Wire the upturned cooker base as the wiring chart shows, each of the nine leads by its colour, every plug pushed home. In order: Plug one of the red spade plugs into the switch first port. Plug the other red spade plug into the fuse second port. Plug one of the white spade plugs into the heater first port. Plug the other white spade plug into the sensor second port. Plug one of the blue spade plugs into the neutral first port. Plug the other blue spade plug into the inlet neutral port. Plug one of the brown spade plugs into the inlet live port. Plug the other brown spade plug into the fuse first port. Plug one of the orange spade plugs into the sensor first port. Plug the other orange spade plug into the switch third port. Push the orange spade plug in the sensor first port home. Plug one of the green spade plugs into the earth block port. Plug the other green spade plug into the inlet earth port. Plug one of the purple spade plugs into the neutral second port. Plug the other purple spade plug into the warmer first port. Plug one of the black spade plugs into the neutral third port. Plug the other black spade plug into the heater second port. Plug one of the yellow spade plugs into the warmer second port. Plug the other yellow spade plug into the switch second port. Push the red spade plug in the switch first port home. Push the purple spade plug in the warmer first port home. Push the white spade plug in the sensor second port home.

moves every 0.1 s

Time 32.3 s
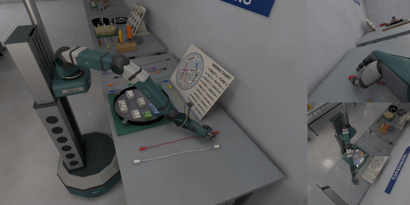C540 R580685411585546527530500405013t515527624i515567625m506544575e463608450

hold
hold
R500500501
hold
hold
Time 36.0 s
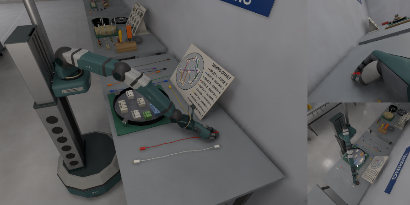C540 R586689412585545528532500405001t517535624i517557626m506544570e464619451

hold
Rt499512497m500500497
R500506501t499513496i501484494m500500497
R500504501t500514496i502483493m500500497
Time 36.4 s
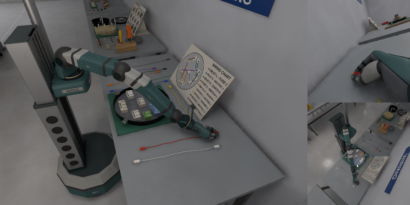C540 R586689412585545528532500405001t517535624i516557626m506544566e464619451

R500500501m500500497
R499494500
R499483499
R494468497499500501500t500511497i500488496m500501498
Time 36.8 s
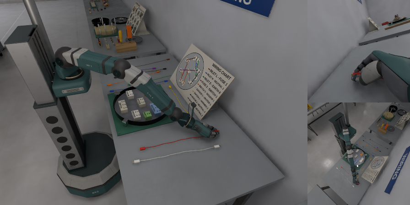C540 R585685412584546528532500405001t516534624i517556626m506544564e464615451

R487457495499501502500t501507498i500492497
R480449493499501503500t501509497m500501500
R474445492499501504500t501510497i502490497
R472443492499501504500t501512496i502488496
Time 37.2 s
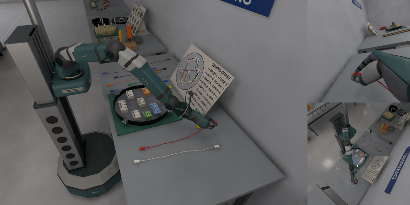C540 R576664409583550526530500405002t516534624i516557626m506545563e460591450

R471443493499501504500t501513496i502486495m500500499
R471443493499501504500t501514496i502485495
R471442493499501504500t502516495i503483494
R471443494499501505500
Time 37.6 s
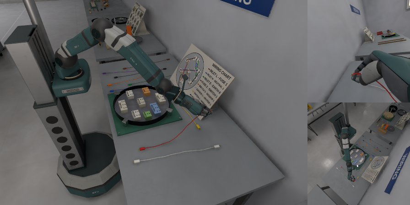C540 R565641406581554523528500404001t516534624i516557626m507545562e449568452

R471443494499501505500
R470443495499501504500t502515495
R469444495499502504500
R466447492499502504500
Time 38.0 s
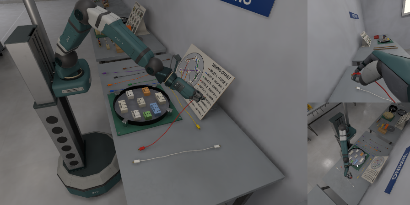C540 R552618403578559521526500403001t516534624i516557626m507545562e435551456

R462450489499503504500
R458452488500504504500
R456453488500504504500
R456454489500504503500
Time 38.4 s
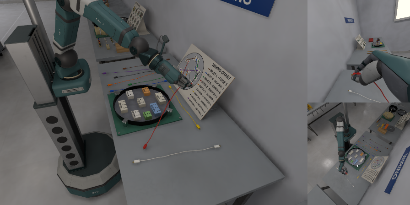C540 R535599398577562516520500402001t516534624i516557626m507545562e419539461

R456455488499504503500
R457455488500505503500
R458456485500505504500
R463459475500506503500
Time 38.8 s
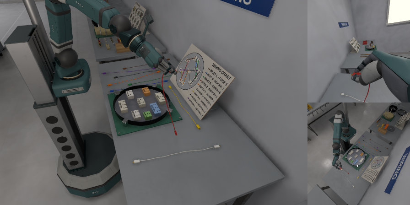C540 R518581393575565510513500401001t516534624i516557626m507545562e404533467

R467462465500508502500
R469465458500509502500t502513496i502486495
R468465456500509502500t502512496i502487495
R467465457500509501500t502513496i502486495
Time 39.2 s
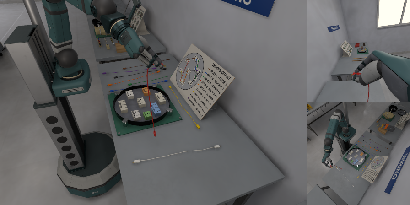C540 R505567376574567501501501400002t517534624i516557626m507545562e401532467

R467467459500509501500t501515495i502484494
R471473467500507501500t501516495
R478480476500505501500
R487489486499503500500t502515495
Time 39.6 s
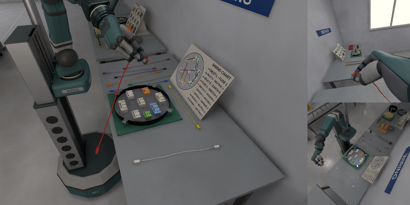C540 R495556364573568495492501400001t517534624i516557626m507545562e400533464

Rt501511497i502488496
Rt501507498i501492497
Rm500500501
Rt501508498
